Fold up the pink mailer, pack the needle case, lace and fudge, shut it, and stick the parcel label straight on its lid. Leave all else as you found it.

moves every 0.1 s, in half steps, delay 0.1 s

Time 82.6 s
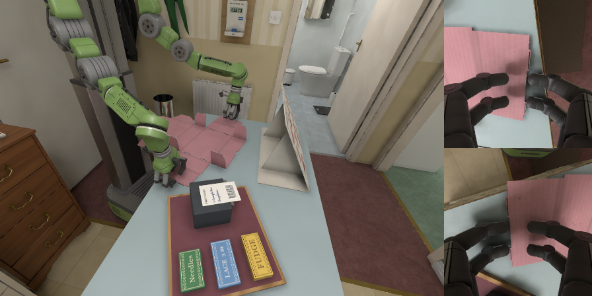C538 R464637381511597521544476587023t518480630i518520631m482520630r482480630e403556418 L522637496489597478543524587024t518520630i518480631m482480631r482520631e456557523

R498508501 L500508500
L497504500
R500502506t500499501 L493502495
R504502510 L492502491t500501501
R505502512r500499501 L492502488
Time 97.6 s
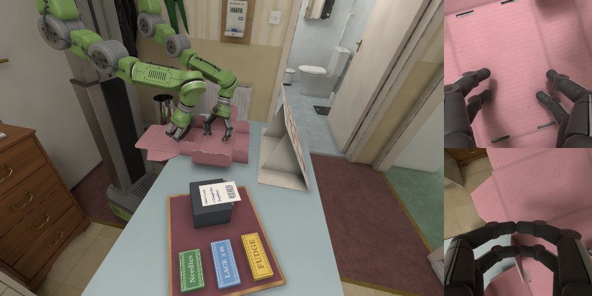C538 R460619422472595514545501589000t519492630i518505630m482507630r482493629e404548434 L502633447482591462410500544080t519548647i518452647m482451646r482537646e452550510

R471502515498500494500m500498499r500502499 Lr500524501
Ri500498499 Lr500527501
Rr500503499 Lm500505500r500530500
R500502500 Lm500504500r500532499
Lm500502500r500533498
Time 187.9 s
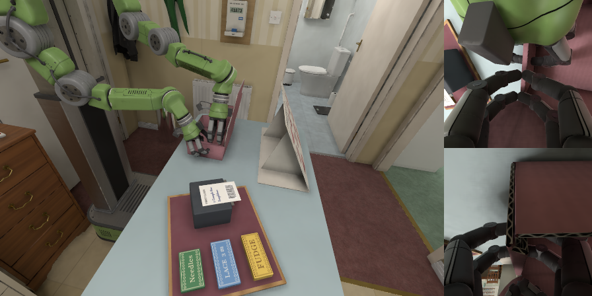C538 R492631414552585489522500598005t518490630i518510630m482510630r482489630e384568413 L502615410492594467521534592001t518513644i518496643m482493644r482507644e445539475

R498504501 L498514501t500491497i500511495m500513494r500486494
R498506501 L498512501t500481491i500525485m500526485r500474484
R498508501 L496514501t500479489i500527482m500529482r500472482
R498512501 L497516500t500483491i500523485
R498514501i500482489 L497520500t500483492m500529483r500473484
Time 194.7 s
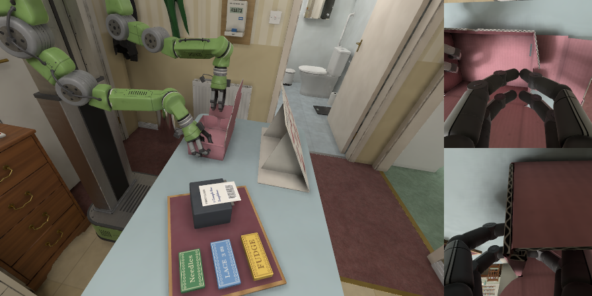C538 R493632413553584488522499597005t518489628i518510628m482510629r482489629e385568413 L503605465497599486522514597000t519510647i518493647m482491647r482509646e432542498

Lt500543505i500459505m500456505r500548504
Lt500549499i500442497m500451499r500549500
Lt500536495i500458494m500461495r500541494
Lt500522494i500472494m500474494
Lt500510496m500486496r500511496
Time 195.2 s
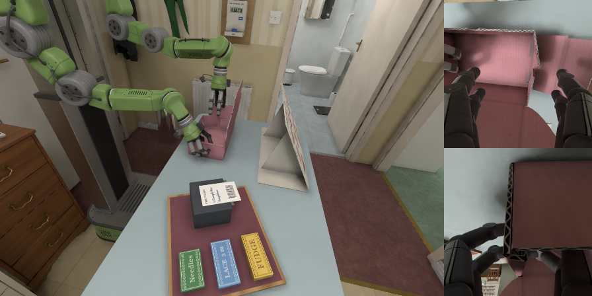C538 R493632413553584488522499597005t518489628i518510628m482510629r482489629e385568413 L503605465497599486522514597120t519568649i518432649m482435650r482568650e432542498

Li500496498
Lt500501499m500499499
Lt500493500i500504499m500503499r500497499
L503504500t500486500i500509500m500509500r500491500
L503508503503500500500i500512500m500511500r500489500
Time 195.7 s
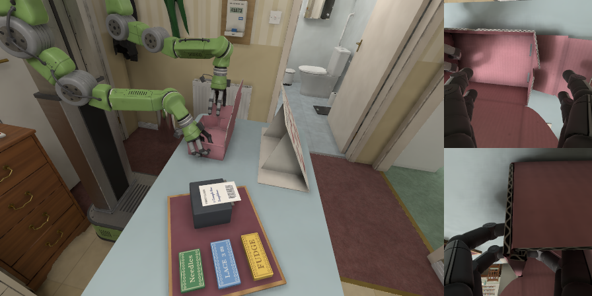C538 R493632413553584488522499597005t518489628i518510628m482510629r482489629e385568413 L503605465497599486522514597120t519567647i518431647m482430647r482570647e432543498

L503510503t500491500i500512500m500511500r500489500
L501510502503500500500t500495500i500511500m500510500r500490500
L501508502504500499500t500496500i500511500m500510500r500490500
L503508503t500496500i500511500m500510500r500490500
L503508503t500495499i500511499m500510499r500490499
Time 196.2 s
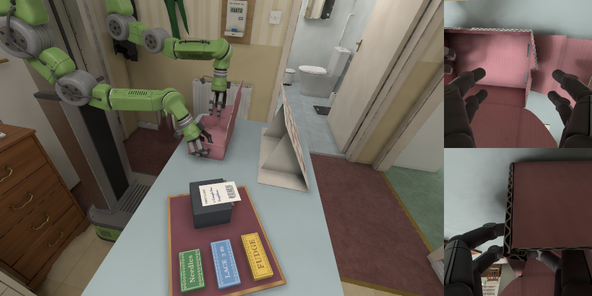C538 R493632413553584488522499597005t518489628i518510628m482510629r482489629e385568413 L503607466498599489522511597093t519556647i518447647m482446647r482555647e432543498

L501510504503500500500t500493500i500511495m500510498r500490498
L500510503504500499500t500492500i500512489m500511492r500489493
L501510502t500492499i500513485m500513487r500487487
L501508502503500500500t500492496i500511489m500512486r500487486
L503508503503500500500t500492492i500510494m500511491r500489490
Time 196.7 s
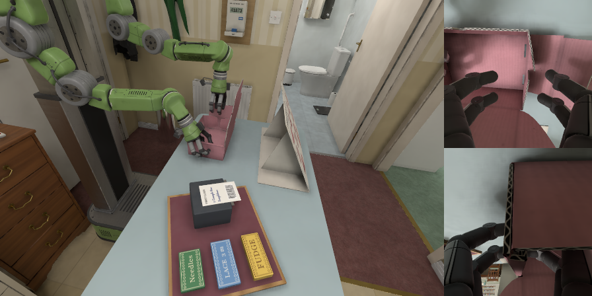C538 R493632413553584488522499597005t518489628i518510628m482510629r482489629e385568413 L503610467498600491522509597062t519545646i518467634m482465637r482536637e432544498

L503508503t500491489i500503498m500505496r500492496
L503510503502500499500t500488488i500504499m500503499r500497499
L503510503504500499500t500490492i500502500m500504500r500497500
L501510502t500492496
L501508502503500500500t500500503i500503499m500503499r500496499
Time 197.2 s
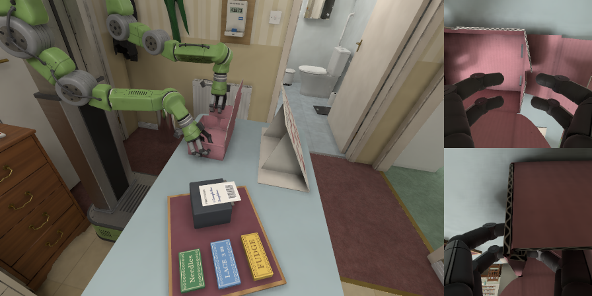C538 R493632413553584488522499597005t518489628i518510628m482510629r482489629e385568413 L504612468499600494522506597039t519529631i518474630m482473631r482526631e432545498

L503508503503500500500t500499502i500511496m500510496r500488496
L503508503504502499500t500501499i500500501m500501500r500499500
L503508503t500496497i500499501m500500501r500501501
L501508502502500499500t500497498i500495502m500495502r500506502
L501510502502500499500
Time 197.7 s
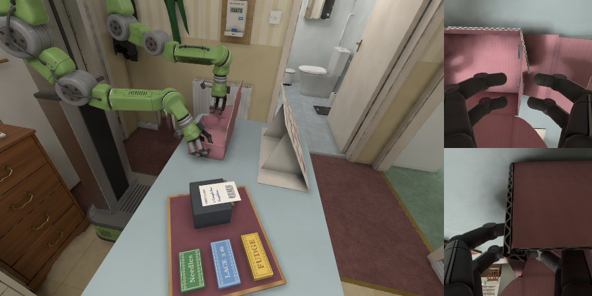C538 R493632413553584488522499597005t518489628i518510628m482510629r482489629e385568413 L504614469499600496523504597033t519526631i518477630m482477630r482522630e433545497

L501510502504500499500i500498500
L503508503
L503508503503500500500
L501510504503500500500
L503510503
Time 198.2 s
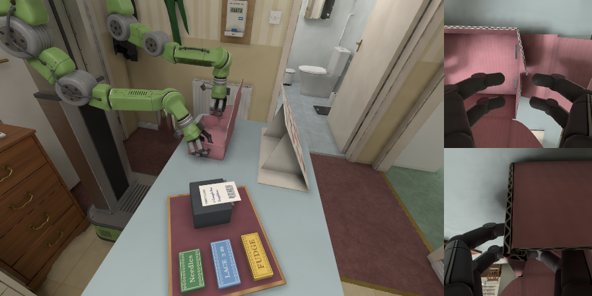C538 R493632413553584488522499597005t518489628i518510628m482510629r482489629e385568413 L504616470499600499523502597034t519525631i518475630m482475631r482525631e433546497

L501512502503500500500
L501520502
L500528500
L502532499
L502532499
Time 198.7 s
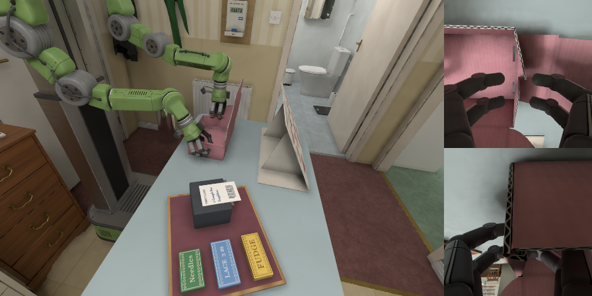C538 R493632413553584488522499597005t518489628i518510628m482510629r482489629e385568413 L504621471499600500523500597034t519525631i518475630m482475631r482525631e433547497

L502532499
L502534499
L502534499
L499530496
L495518483
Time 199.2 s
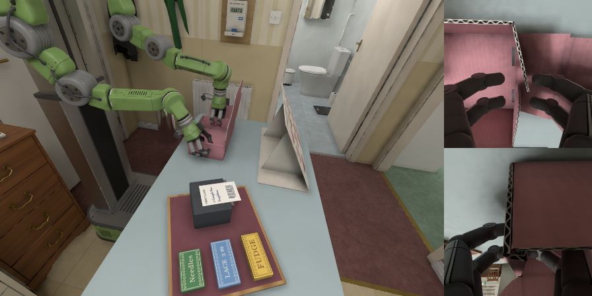C538 R493632413553584488522499597005t518489628i518510628m482510629r482489629e385568413 L504630471499600500523500597034t519525631i518475630m482475631r482525631e434550496

L494506468
L491502460
L492498464
L501490492
L506476519t500503500i500497500m500497500r500503500
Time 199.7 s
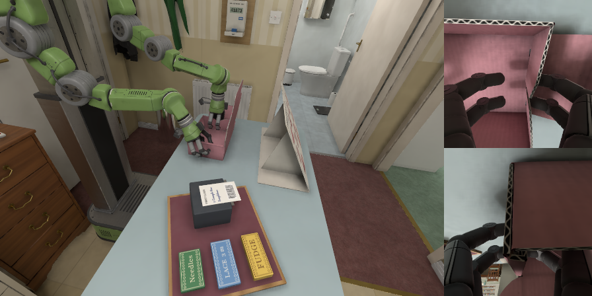C538 R493632413553584488522499597005t518489628i518510628m482510629r482489629e385568413 L503630464500600500523500597034t519525631i518475630m482475631r482525631e434550494

L508452530t500505500i500495500m500495500r500505500
L507428526
L506416519500500500500
L504422510
L503450503
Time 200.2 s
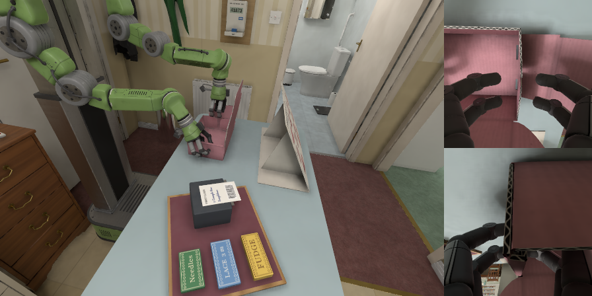C538 R493632413553584488522499597005t518489628i518510628m482510629r482489629e385568413 L504614470501600500523500597043t519530631i518470631m482470631r482530631e432546497

hold
hold
L504500505
L512498538494500502500
L521496575487500503500
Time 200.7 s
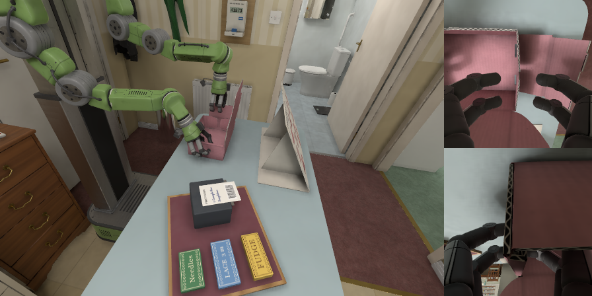C538 R493632413553584488522499597005t518489628i518510628m482510629r482489629e385568413 L504610471500600500523500597044t519530631i518470631m482470631r482530631e432544497

L526494597484500503500
L526494599484500503500
L526494599486500505500
L526496597486500505500
L527504594487500503500
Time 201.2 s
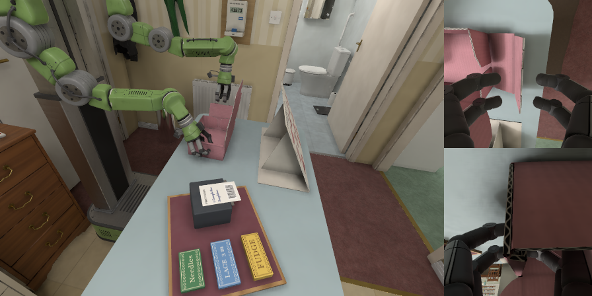C538 R493632413553584488522499597005t518489628i518510628m482510629r482489629e385568413 L511608498496599484523517596044t519530631i518470631m482470631r482530631e437543509

L523520586487500503500
L515552556484498503500
L508580525484498503500
L501598502486500502500
L500594494489500502500
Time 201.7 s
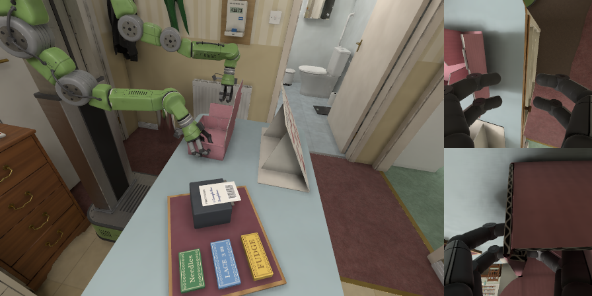C538 R493632413553584488522500597005t518489628i518510628m482510629r482489629e384568413 L514620510493595471522530593044t519530631i518470631m482470631r482530631e444544516

L498562494493500501500
L500524497
hold
hold
hold
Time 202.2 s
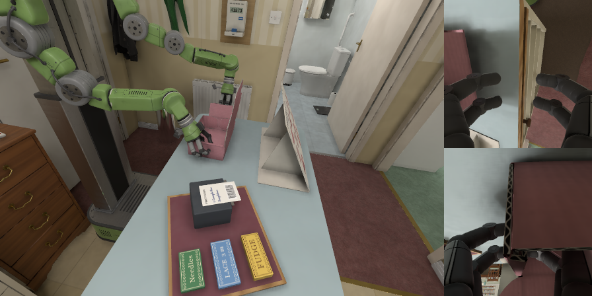C538 R493632413553584488522500597005t518489628i518510628m482510629r482489629e385568413 L514631510492594467522534591044t519530631i518470631m482470631r482530631e447548518

hold
L502500496
hold
hold
L500500497
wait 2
L494486468496500501500
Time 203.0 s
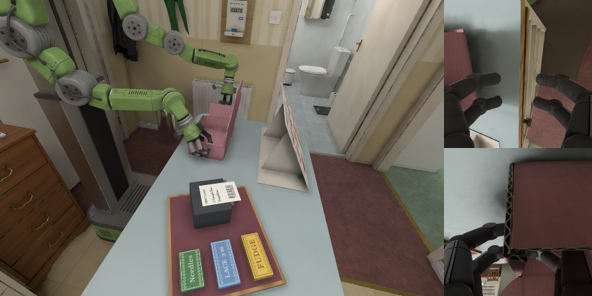C538 R493632413553584488522500597005t518489628i518510628m482510629r482489629e385568413 L514631509492594467522534592044t519530631i518470631m482470631r482530631e447548518

L487470437491500502500
L482460420489500502500
L483456417487500503500
L483464417486500505500
L483474417483500505500
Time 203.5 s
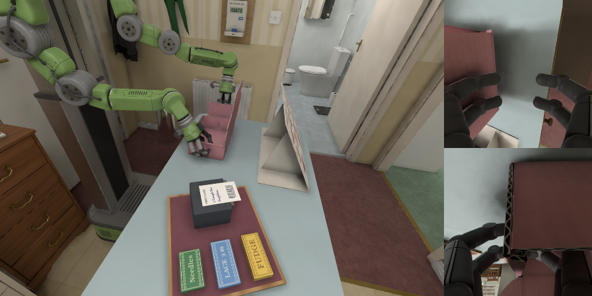C538 R493632413553584488522500597005t518489628i518510628m482510629r482489629e385568413 L511623495491592461521540589044t519530631i518470630m482470631r482530631e442547513

L482488420483500505500
L484498424483500505500
L484506434486500505500
L487510442487500503500
L488514450
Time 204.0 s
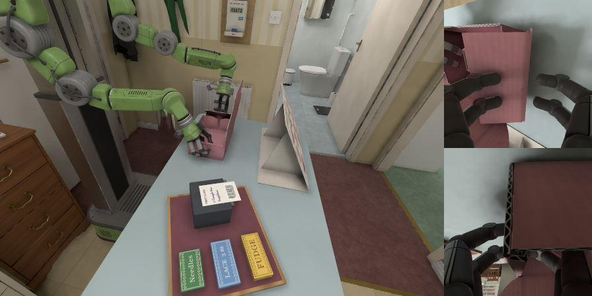C538 R493632413553584488522500597005t518489628i518510628m482510629r482489629e385568413 L506620475488585449519553583043t519530631i518471630m482471630r482530631e440547509

L492518454500500500500i500499501
L493514471
L499508487
L500504497
hold
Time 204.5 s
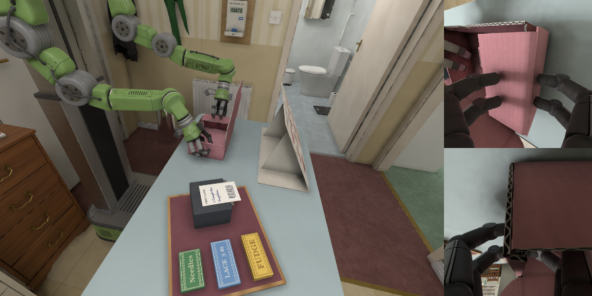C538 R493632413553584488522499597005t518489628i518510628m482510629r482489629e385568413 L504622467487584447519554582045t519531631i518469631m482470630r482530631e439549506

L500502497503500500500t500501500i500499500m500498500r500502500
L498506491516500497500t500502500
L498512486530500492500t500499500i500501500m500500501r500499500
L498520489539500490500t500499500m500501500r500499500
L499524493542500490500t500498500i500501500m500501500r500497500
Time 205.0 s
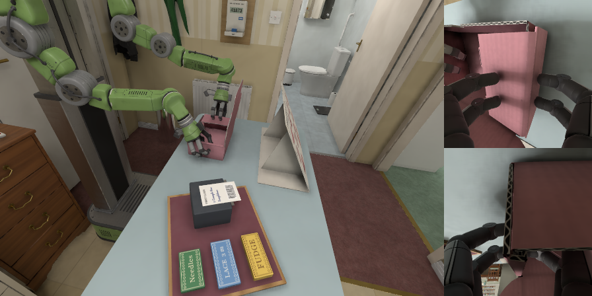C538 R493632413553584488522500597005t518489628i518510628m482510629r482489629e385568413 L504624466490591459521542588046t519531631i518469631m482469631r482531631e436549502

L500528497540500491500t500498499i500502499m500502499r500498499
L501530502540500491500t500495498i500506498m500506498r500494498
L502528506540500491500t500496499
L504524507537500491500t500497500i500505499m500505499
L504518507523500493500t500498500i500504500m500504500r500497500
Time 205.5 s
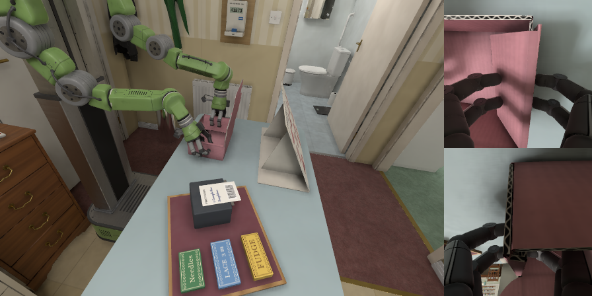C538 R493632413553584488522499597005t518489628i518510628m482510629r482489629e385568413 L504630467497599490523511597038t519526629i518473629m482472629r482526629e436549497

L504512507t500498500i500503500m500503500r500498500
L502508509t500498500i500503500m500503500r500498500
L502504509t500497500i500503500m500503500r500498500
L501502507498500489500i500504500m500504500r500498500
L501500504495500473500t500497499i500505499m500504499r500497499
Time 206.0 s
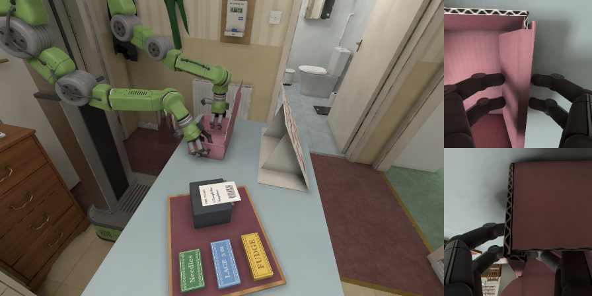C538 R493632413553584488522499597005t518489628i518510628m482510629r482489629e385568413 L505633469500600500523500597031t519523630i518476629m482476629r482522629e435550495

L500498503490500458500t500497499i500506499m500505499r500496499
L500496503488500447500t500497499i500507498m500506498r500495499
L500496503487500440500t500497499i500508498m500506498r500496499
L500496503488500441500i500508498m500506498r500497499
L500498503491502460500t500498500i500509498r500497499
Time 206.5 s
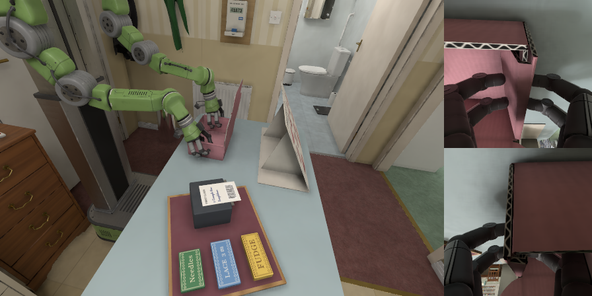C538 R493632413553584489522499597005t518489628i518510628m482510629r482489629e385568413 L505632469536593492522500597026t519519628i518477629m482481628r482517628e414558503

Lt500498500i500510497m500504498r500497499
Lt500495499i500513496m500507498r500494498
Lt500495498i500514495m500507497r500494498
Lt500495499m500508498r500493498
Li500515495m500508497r500493497
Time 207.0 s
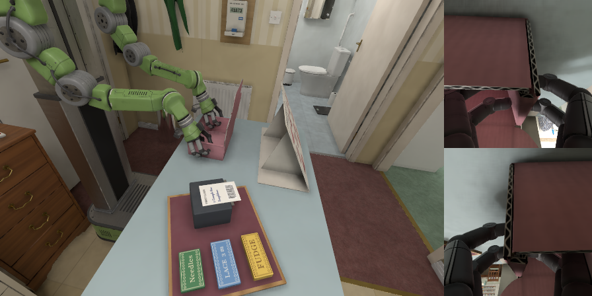C538 R493632413553584489522499597005t518489628i518510628m482510629r482489629e385568413 L505631468551585487523500597020t519515628i518478629m482484627r482514627e405561506

Lt500496498i500516494m500509496r500492496
Lt500495497i500517493m500510495r500491495
Lm500511494r500490495
Li500518492
Lt500494496i500519491m500512493r500489494
Lm500513493r500488494
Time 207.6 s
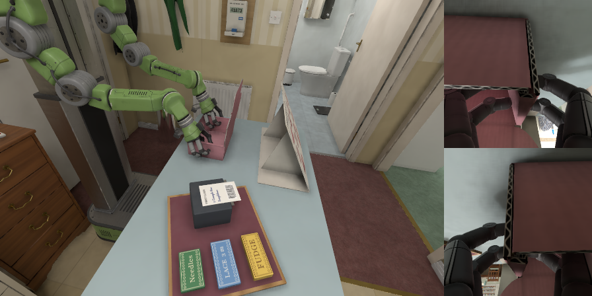C538 R493632413553584488522499597005t518489628i518510628m482510629r482489629e385568413 L505631468551585487523501597019t519514628i518479629m482484628r482514627e405561506

Lt500493496i500520490m500514493r500488493
Lm500514493r500487493
Lt500493496
Lt500493496i500516491m500513493r500486492
Li500513492
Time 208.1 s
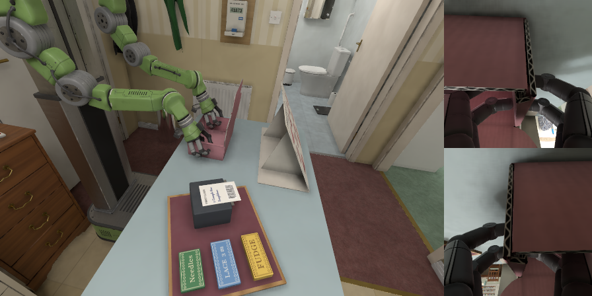C538 R493632413553584488522499597005t518489628i518510628m482510629r482489629e385568413 L506631469552585488523500597010t519512627i518486628m482487626r482512627e405561507

Lt500490496i500513495m500515493r500484492
R490528498
R494514500501500502500
R496504501500500500500t500508496i500487493m500487493r500514493 Lr500484490
R496502501t500502499i500497499m500496499r500504499 Lm500516491
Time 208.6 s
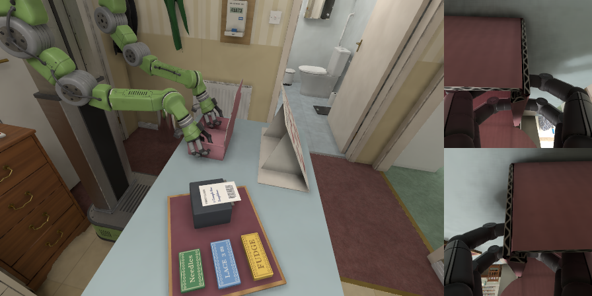C538 R493632413553584489522499597005t518489629i518510629m482510629r482489629e385568413 L506631469552585488523500597005t519510628i518489627m482489627r482510627e405561507

Rt500499500i500500499m500501500r500500499
Rt500498500i500501500r500499500
Rt500498500i500502500m500502500r500498500
Rt500497500i500502500m500502500r500498500
Rt500495500i500506500m500507500r500494500
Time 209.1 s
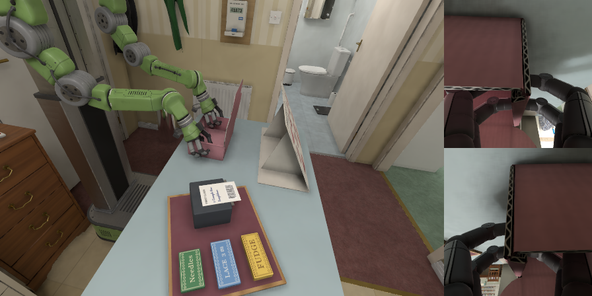C538 R493632414553584488522499597009t518487629i518511629m482511630r482487630e384568413 L506631469551585488524500597005t519510628i518489628m482489627r482510627e405561507

R500500500502500499500t500495501i500507501
Rm500505501r500496501
R500498500i500503501m500503501
hold
Lr500483488
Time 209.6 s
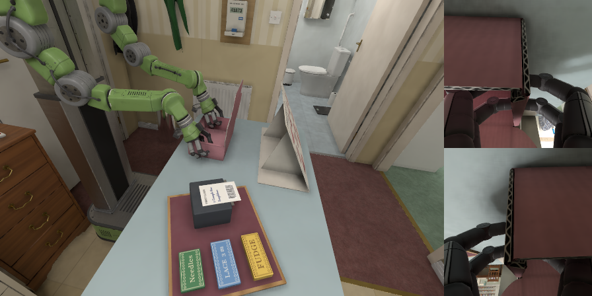C538 R493632414553584489522499597021t518481630i518519630m482518630r482481630e384568413 L506631469551585488524500597005t519510628i518489628m482489627r482510627e405561507

R500490500
R500462500
R500436500
R497424500
R502426509503500503500t501504500i500497500m500496500r500504500
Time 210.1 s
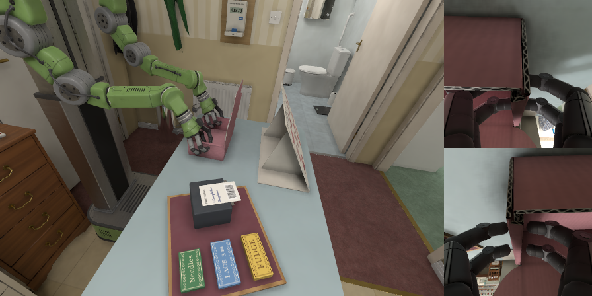C538 R493625413554584489522499597022t518481630i518519630m482519631r482481630e383567413 L506631469551585488524500597005t519510628i518489628m482489627r482510627e405561507

R515436535509498511500t501505500i500496500m500495500r500505500
R530452561517496520500i500495500m500495500r500505500
R540472579523494523500t500503500i500495500m500495500r500505500
R545490588523494523500t500502500i500495500m500495500r500505500
R545498591523494523500t500503500i500495500m500495500r500505500 Li500513494
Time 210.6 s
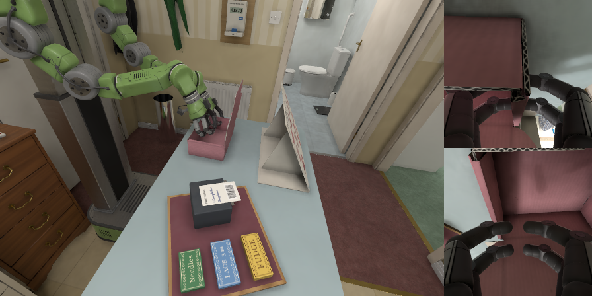C538 R498611424545589499521491597012t519486630i518514630m482514631r482487630e394562415 L506631469551585488523500597005t519510628i518489628m482489627r482510627e405561507

R545498591523494523500t500503500i500495500m500495500r500505500
R545500588525494523500t500504500i500495500m500495500r500505500
R544502589525494523500t500504500i500495500m500495500r500505500
R542506591524496521500t500504500i500496500
R538512592524496521500t500504500
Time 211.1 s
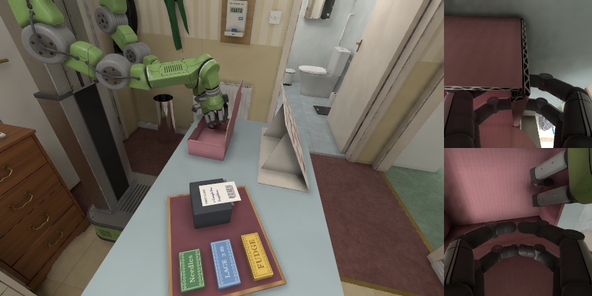C538 R509612448526595519520475595000t519491630i518507630m482507631r482493631e418554421 L506631469551585488523500597005t519510628i518489628m482489627r482510627e405561507

R532520591524494521500t500500499m500497498r500503498
R528522580522494518500t500501499i500496498m500495497r500505497
R514514546512498511500t500502498m500494497
R503504516i500496498
hold
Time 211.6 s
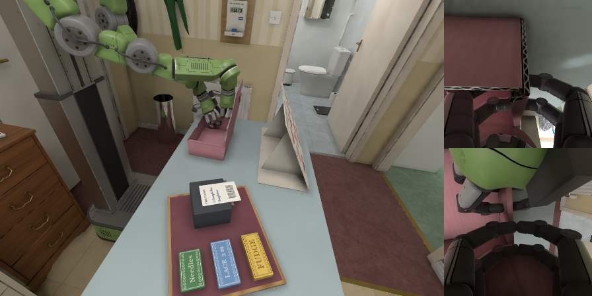C538 R517616469508593536522463590000t519493630i518505631m482506631r482494631e438543428 L506631469551585488523500597005t519510628i518489628m482489627r482510627e405561507

R497498497502500499500
Rm500496497
Rt500502499
R500502500r500504498 Lt499491494i501512495m500516490r500483487
R499508498i500497498
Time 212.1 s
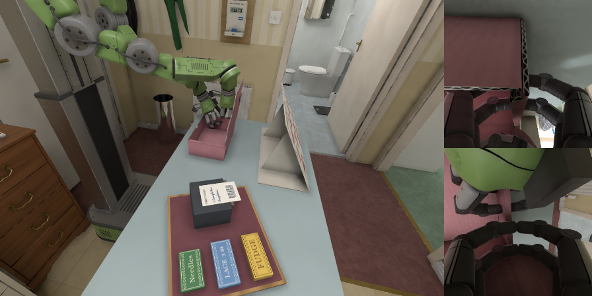C538 R516616469509593536521463590000t519493630i518505631m482506631r482494631e437543427 L506631469551585488523500597005t519510628i518489628m482489627r482510627e405561507

R497514500m500497498
R496516498t500501499r500503498
R497516497
R497516497 L497508500
R499516498t500502499i500496498m500495498r500504498 L497512500
